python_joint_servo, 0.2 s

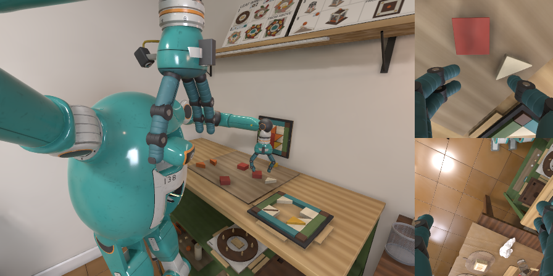R joints 121 84 -70 112 127 -109 -28, 327 -250 451, 0 0 -100, 0 100 0, 126, tips 0 -75 146, 12 74 147, -12 74 147. L joints 14 76 -8 102 -103 91 25, 362 483 80, 0 -2 -100, 99 14 -1, 60, tips 0 39 145, 12 -38 147, -12 -38 147. Torso joints 482. Base. Camera 472 -506 534, -38 88 -28, 92 39 0
right.servo_j([2.111, 1.470, -1.220, 1.949, 2.221, -1.899, -0.494])
right.gripper.move(0.126)
right.move_thumb(0.000, -0.075, 0.146)
right.move_index(0.012, 0.074, 0.147)
right.move_middle(-0.012, 0.074, 0.147)
left.servo_j([0.246, 1.324, -0.136, 1.778, -1.799, 1.581, 0.444])
left.gripper.move(0.060)
left.move_thumb(0.000, 0.039, 0.145)
left.move_index(0.012, -0.038, 0.147)
left.move_middle(-0.012, -0.038, 0.147)
torso.move(0.482)
base.move(0.000, 0.000, 0.000)

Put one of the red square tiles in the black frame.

right.servo_j([2.114, 1.470, -1.218, 1.949, 2.222, -1.901, -0.493])
left.servo_j([0.130, 1.361, -0.061, 1.755, -1.782, 1.530, 0.421])
left.move_index(0.012, -0.037, 0.147)
left.move_middle(-0.012, -0.037, 0.147)
